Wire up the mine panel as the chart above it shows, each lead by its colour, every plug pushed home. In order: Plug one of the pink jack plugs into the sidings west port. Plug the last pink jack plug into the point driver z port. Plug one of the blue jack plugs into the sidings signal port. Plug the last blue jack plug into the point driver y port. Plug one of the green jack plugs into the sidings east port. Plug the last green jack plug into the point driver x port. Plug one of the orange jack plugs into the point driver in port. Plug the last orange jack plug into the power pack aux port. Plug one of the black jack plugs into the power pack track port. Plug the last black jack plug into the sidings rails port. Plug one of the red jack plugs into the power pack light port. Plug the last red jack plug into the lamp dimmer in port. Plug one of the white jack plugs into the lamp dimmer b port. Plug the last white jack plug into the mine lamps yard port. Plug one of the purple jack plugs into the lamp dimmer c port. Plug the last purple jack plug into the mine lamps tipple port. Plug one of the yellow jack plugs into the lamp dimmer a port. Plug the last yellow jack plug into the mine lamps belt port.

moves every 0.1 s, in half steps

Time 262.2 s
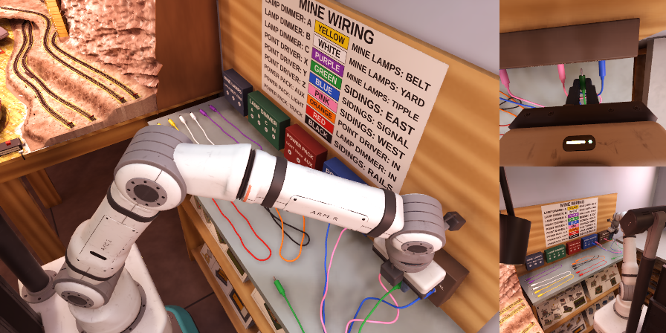C543 R569662337522597513552500415011e465589342

R500500500
hold
R506502502
R511502506
R514502508
R514500508
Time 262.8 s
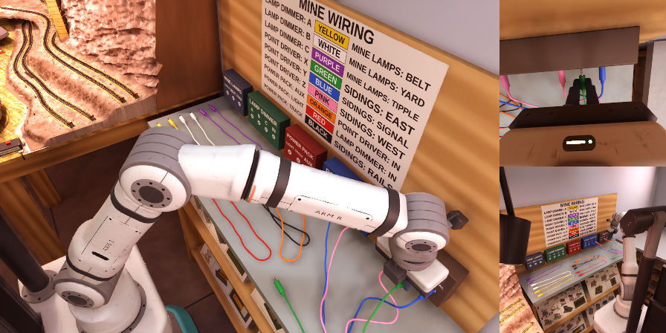C543 R571662339522597514552500415011e467590343

R515500510
R517500511
R521500512
R521500512
R520502511
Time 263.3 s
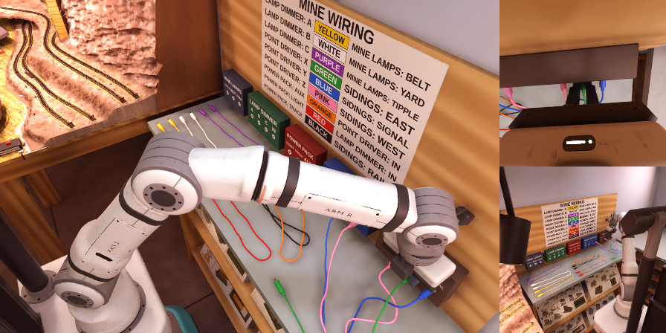C543 R574662340521597513552500415011e471593343

R514502508
hold
hold
R506502502
R498502499
R497502498
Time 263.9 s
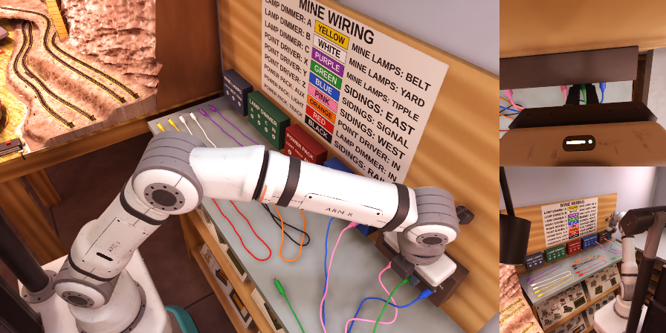C543 R574662341522597513552500415011e470592343

hold
hold
R500500500
hold
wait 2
R500500500500500500514
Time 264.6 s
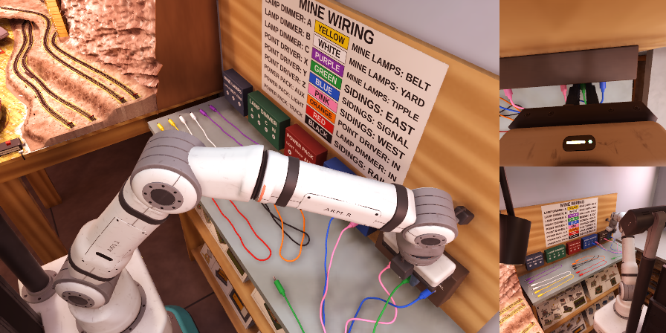C543 R574662341522597513552500415011e470592343

R500500500500500500510
hold
hold
hold
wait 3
R494492495
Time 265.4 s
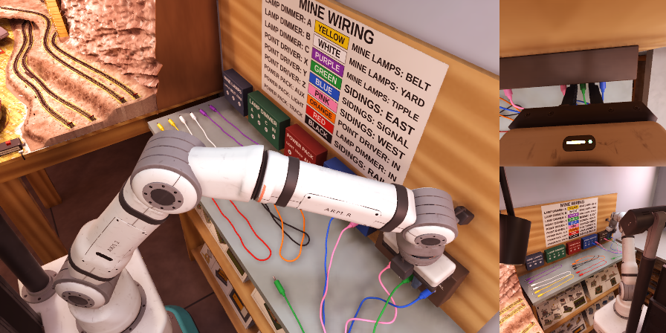C543 R574662341522597513552500415021e470592343

R486482492
R472464488500496500500
R457454486500488500500
R439468493500470500500
R427494506500452500500
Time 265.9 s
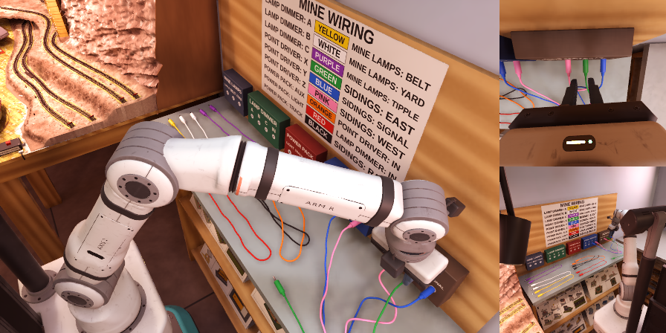C543 R565654338521597516561500421021e462587343

R422510512500442500500
R419510512502440501500
R420510511502440501500
R422512512502440501500
R420512511500440500500
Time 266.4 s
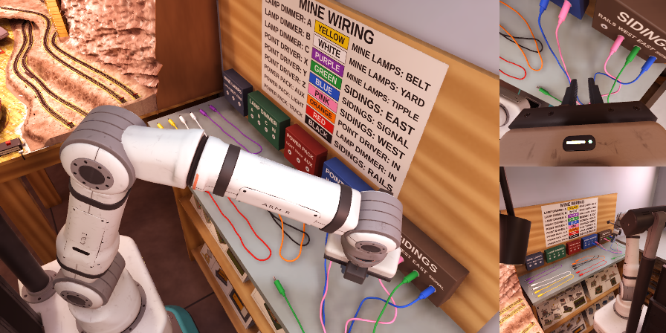C543 R544657341510597524593500463021e449581343

R420510511500440500500
R419510512500440500500
R420512511502440501500
R420512511500440503500
R423514510499442502500
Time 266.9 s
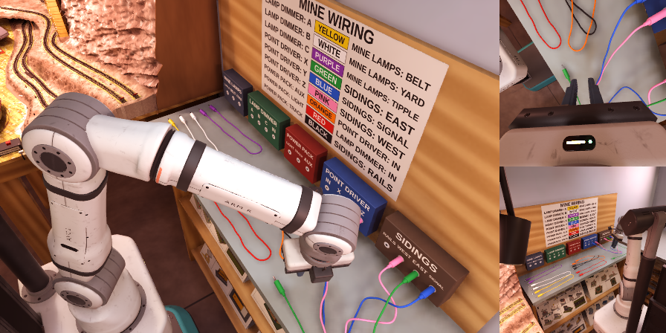C543 R523661344496597526598500518021e438577345

R437530509500454500500
R455546505500466500500
R478544503
R490530503500494500500
R497514500
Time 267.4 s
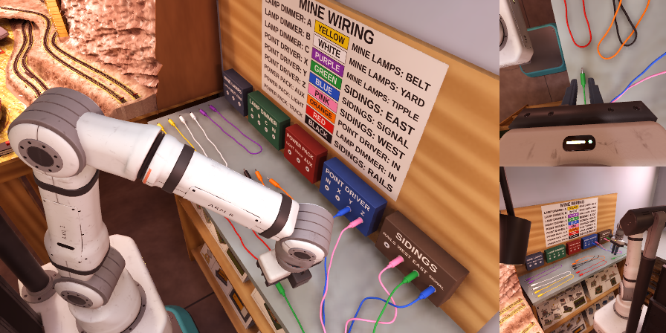C543 R512670345489597523590500543021e435576346

hold
hold
R500508500
R500520500
R502536501
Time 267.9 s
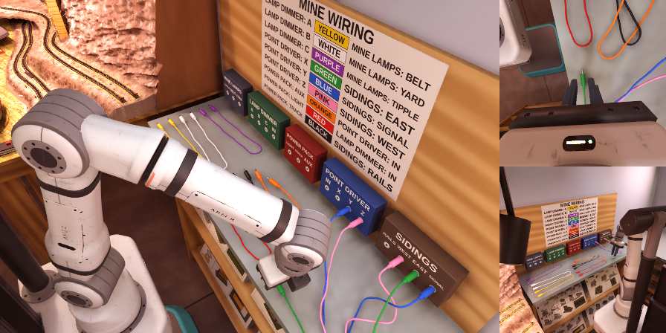C543 R512672345489597523590500543021e436577346

R503544500
R500538500
R498526499
R500512500
hold
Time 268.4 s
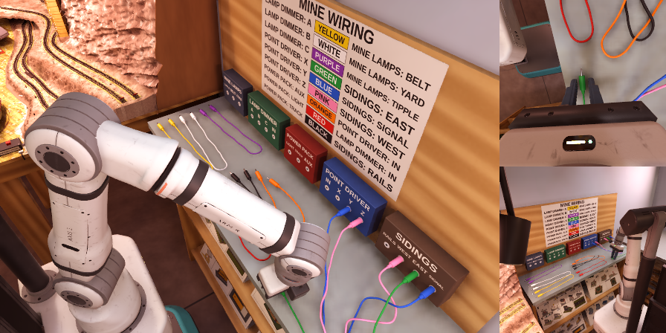C543 R513681345489597523590500543021e440578345

hold
R500498500500500500479
hold
R500500500
hold
hold
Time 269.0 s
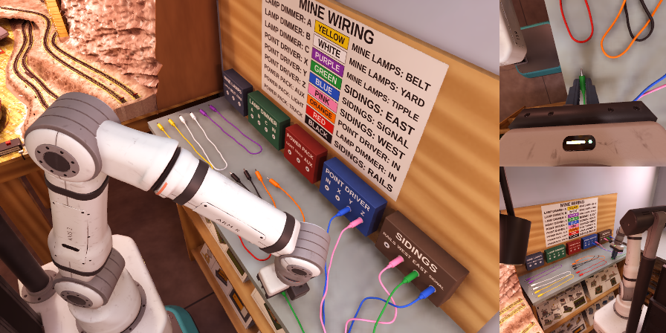C543 R513681345489597523590500543010e440578345

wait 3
R500490500
R500476500
R500452500
R502432501500502500500
R507428513500516500500
